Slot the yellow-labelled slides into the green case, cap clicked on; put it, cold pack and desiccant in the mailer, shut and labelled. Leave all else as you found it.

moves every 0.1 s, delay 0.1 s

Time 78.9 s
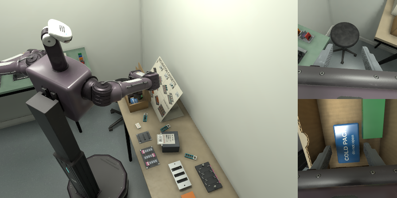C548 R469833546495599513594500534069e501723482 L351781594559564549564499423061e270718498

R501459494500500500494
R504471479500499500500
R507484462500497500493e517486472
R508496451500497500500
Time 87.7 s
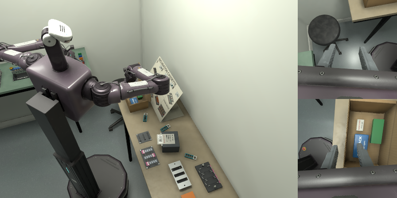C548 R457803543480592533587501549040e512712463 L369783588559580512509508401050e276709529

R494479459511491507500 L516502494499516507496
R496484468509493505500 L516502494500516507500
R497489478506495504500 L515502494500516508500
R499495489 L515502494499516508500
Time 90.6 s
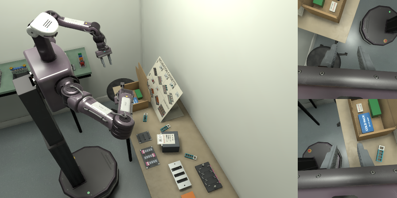C548 R453793506490582557598500518041e464710396 L421786591520593469416500446043e335698609

B501527445
B501523455
B500517466
B500511478
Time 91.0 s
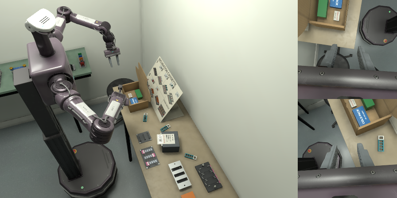C548 R452793501500582557600500501041e443710390 L434786590515593465408500462043e353698622

B500505490
hold
hold
R510499502500498500500 L509500501
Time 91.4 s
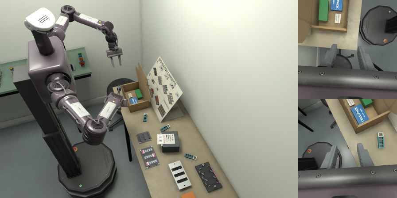C548 R451793500502582558600500497041e438710389 L437786590513593465406500465043e357698625

R522499507500495500500 L519500504
R535500512500492500500 L530501508
R544500514500491499500 L538503510
R547500515500490499500 L542504511500501499500
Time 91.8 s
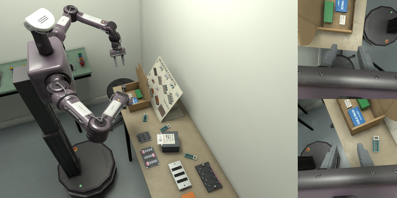C548 R460793502498582558600500504041e443710394 L445786591513593465406500465043e365697624

R548500515500490500500 L542503512
R547500515500490500500e524497539 L538503512501500499500
R546501515500490499500e522495543 L533504511
R544503514500490499500 L524504508
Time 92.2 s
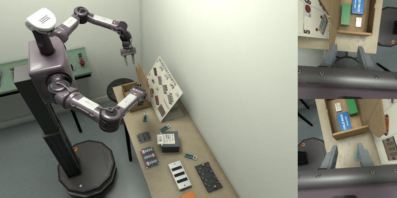C548 R479793508490582557598500517041e453710408 L462788596513593465406501466043e382698618

R541505514500491499500 L515502506
R531505511500494499500 L506501503
R520502507500496499500
R508500502500498499500
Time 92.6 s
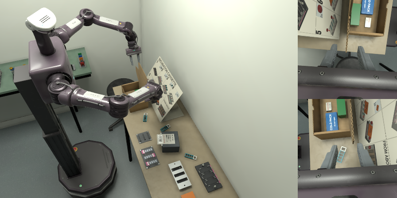C548 R498795515482582555595499532041e460709426 L472790600514593465406501466043e390698614

R501499499 L498498498
hold
hold
hold
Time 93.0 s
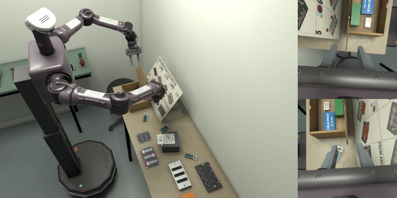C548 R502796516482582554594498534041e461709429 L472790600514593465406501466043e390698614

hold
R498500500 L498500500
L498500500
hold
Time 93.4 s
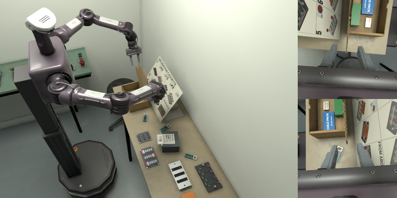C548 R502796516482582554594499534041e461709429 L472790600514593465406501466043e390699614

hold
R497507504 L501510494500501500500
R496516509500501501500 L504521490500501501500
R494522513 L503523490
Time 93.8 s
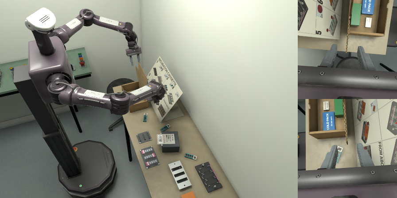C548 R502797517482582554594498534041e461710430 L472792599514593465406501466043e391699613

R494523514 L503519492
R493519512 L500510495
R494512508500500500500
R496506503
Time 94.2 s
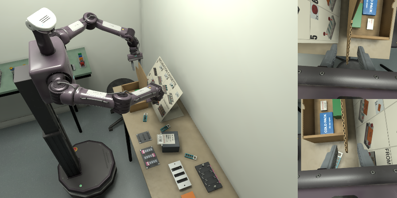C548 R500807523481582554594500533041e461715436 L474800596512593465406500467043e394704611

hold
hold
R500499499500500500460 L499500499500500500460
L499500499500500500460
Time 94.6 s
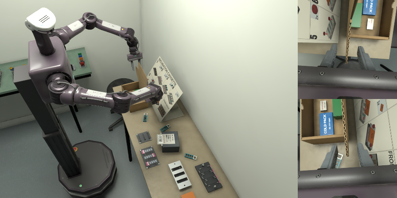C548 R499809524481582554594500533041e461717438 L474800596513593465406500467043e394704611

L499499499500500500460
hold
hold
L498499499500500500470
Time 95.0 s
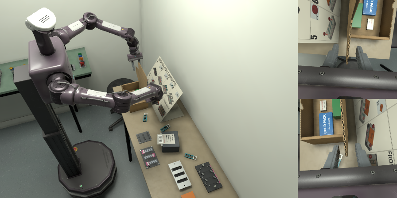C548 R499809524481582554594500533027e461717438 L474800596513593465406500467030e394704611

hold
hold
hold
hold
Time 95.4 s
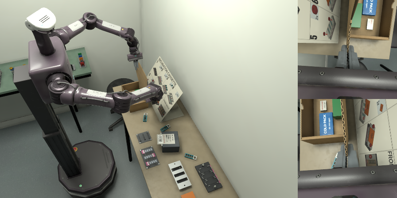C548 R499809524481582554594500534002e461717438 L474800596512593465406500467002e394704611

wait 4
R499499498
hold
hold
R497499497500505500500 L497499499500495500500
R494499497500511499500 L495500498500490500500
R492499496500515499500 L493500497500486499500
R490499496500517500500 L492500496499483500500
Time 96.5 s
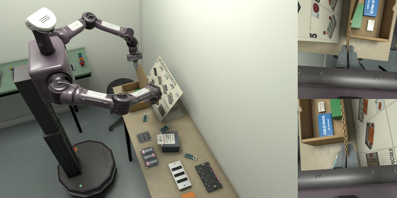C548 R498809524485582555597500526002e461717434 L473800595515593466408500460002e392704613

R490498497500518500500 L492500496499481500500
R491499498500519500500 L492500495499480500500
R491499499500520500500 L493500495500480500500
R490499500500520501500 L493500494500481500500
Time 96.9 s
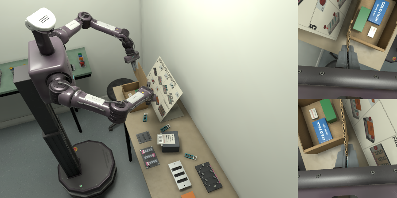C548 R494808523501582557600499500002e458720424 L470800594524593471422501437002e383706618

R490499501500519500500 L493500494499481500500
R490499501500519500500 L494500494499481501500
R490500502500519500500 L495500493500481501500
R491500503500519500500 L495500493500481500500e498501501
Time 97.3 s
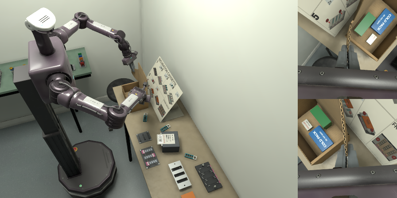C548 R490808524518582554595499470003e456723419 L468800591532592479444500417002e377708620

R491499503500518500500e501505506 L496500493500481500500
R491499504500518501500 L496499493500481501500
R493499505500519500500 L497500492500481501500
R492500505500519500500 L498500492500481500500
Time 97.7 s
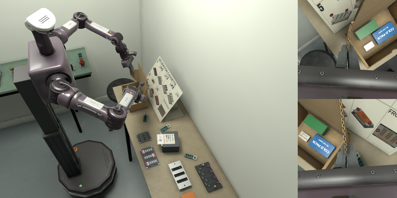C548 R487808525532582548583500445003e455725420 L467800589536593489470500405002e376708621

R492499505500519500500 L498500492500481500500
R493499505500519500500 L498500492500481500500
R494500506500518500500 L499500492500481500500
R494500506500518500500 L500500492500481500500
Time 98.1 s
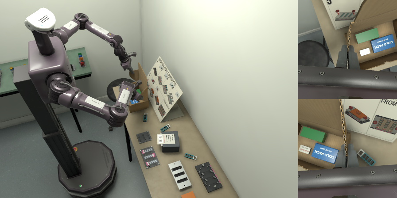C548 R484808528545582536564499423003e456730428 L466800585538592499498500400002e378710620

R494501506501518499500 L499500491500482499500
R494501506502517497500 L498501491501483497500
R493503504503515493500 L495503492502485493500
R492504503504512490500 L493505492502488490500
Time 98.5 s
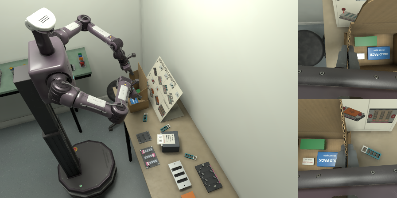C548 R482809531555580524541500409003e455737438 L466800582539592510525500403002e383712618

R491507501506508487500 L490507492503492486500
R491508499506505485500 L489509493505495484500
R492509498506502484500 L488510494505498484500
R494509498506500484500 L489511495505500485500e489503504
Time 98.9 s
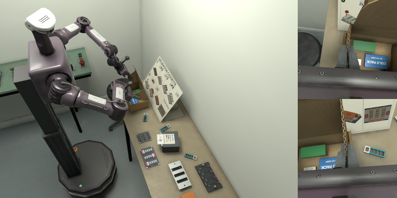C548 R478812532572566522528501404003e455737443 L463803579554581521538499408002e378716619

R495509497505499486500 L490511495505501486500
R496508497504499487500 L491510496505502488500
R497506496502498489500 L493508497504502491500
R498504496501497492500 L495506499504503494500e512500495
